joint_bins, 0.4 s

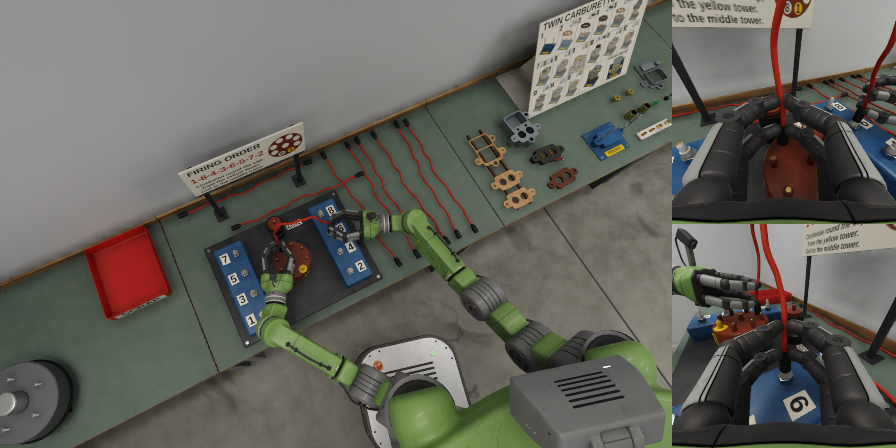R joints -23 18 41 26 106 -67 15, 601 249 136, 18 98 -9, 98 -18 0, 1, tips 18 -7 147, 18 10 147, -18 11 146, -18 -9 145. L joints 49 -23 58 68 94 -78 42, 561 421 155, 96 -22 -18, -22 -98 0, 2, tips 18 6 148, 18 -12 148, -18 -11 146, -18 9 146. Torso joints 633. Base. Camera 206 356 1354, 31 -9 -95, -21 -98 3

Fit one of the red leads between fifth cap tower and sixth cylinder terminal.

129 126 129 129 128 126 128 52 128 96 142 128 168 151 128 165 149 128 91 148 129 127 128 128 129 127 127 51 128 163 143 128 89 150 128 92 148 128 165 148 128 128 128 128
